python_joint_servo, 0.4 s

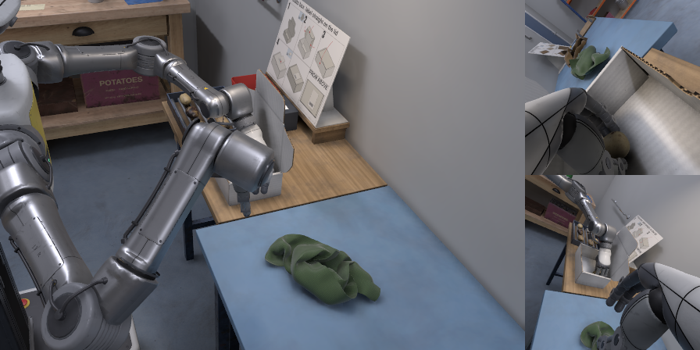R joints 22 80 19 112 117 -88 -21, 503 -429 272, 7 12 -99, 51 85 14, 43, tips 14 21 134, 25 81 136, 6 81 135, -11 81 131. L joints 75 33 -74 94 79 -47 -20, 676 -66 26, 24 0 -97, 1 100 0, 35, tips 14 -25 134, 25 -74 135, 7 -77 135, -11 -72 131. Torso joints 611. Base. Camera 211 -1155 924, 32 73 -60, 93 -37 4
right.servo_j([0.376, 1.398, 0.323, 1.953, 2.037, -1.534, -0.372])
right.gripper.move(0.043)
right.move_thumb(0.014, 0.021, 0.134)
right.move_index(0.025, 0.081, 0.136)
right.move_middle(0.006, 0.081, 0.135)
right.move_ring(-0.011, 0.081, 0.131)
left.servo_j([1.315, 0.584, -1.285, 1.637, 1.387, -0.819, -0.352])
left.gripper.move(0.035)
left.move_thumb(0.014, -0.025, 0.134)
left.move_index(0.025, -0.074, 0.135)
left.move_middle(0.007, -0.077, 0.135)
left.move_ring(-0.011, -0.072, 0.131)
torso.move(0.611)
base.move(0.000, 0.000, 0.000)

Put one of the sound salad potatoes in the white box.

right.servo_j([0.377, 1.398, 0.322, 1.952, 2.037, -1.534, -0.372])
right.gripper.move(0.044)
right.move_middle(0.006, 0.081, 0.136)
right.move_ring(-0.011, 0.082, 0.131)
left.servo_j([1.314, 0.587, -1.284, 1.636, 1.387, -0.818, -0.355])
left.gripper.move(0.020)
left.move_thumb(0.013, -0.036, 0.132)
left.move_index(0.024, -0.069, 0.134)
left.move_middle(0.007, -0.074, 0.134)
left.move_ring(-0.011, -0.071, 0.131)
